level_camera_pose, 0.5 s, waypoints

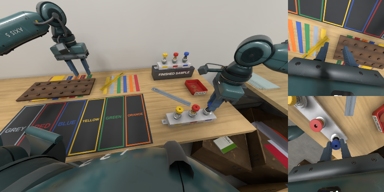R 272 298 247, 1 100 -1, 33 0 94, 24. L -290 242 398, 1 100 0, -98 1 -17, 43. Base. Head 15 45. Camera 384, 0 71 71, 100 0 0
R568574312501600499533500594024 L427560349501600500402501483043 B500500500 E500500

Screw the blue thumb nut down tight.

R568574312501600500523500597037
